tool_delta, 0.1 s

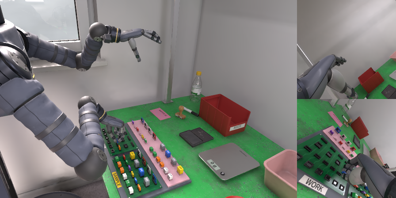R -125 614 769, 13 97 -20, 91 -4 41, 0, tips 15 39 125, 24 55 125, 6 54 126, -10 43 56, -22 42 51. L 8 230 902, 66 74 13, -73 67 -15, 96, tips 15 12 123, 21 -106 124, 4 -106 125, -13 -107 122, -28 -104 102. Base. Camera 1421, 1 46 89, 100 -3 0

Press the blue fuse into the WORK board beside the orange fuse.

R501501502500501500499t501515494i499493498m500491496r500500500l500500500 L500500500
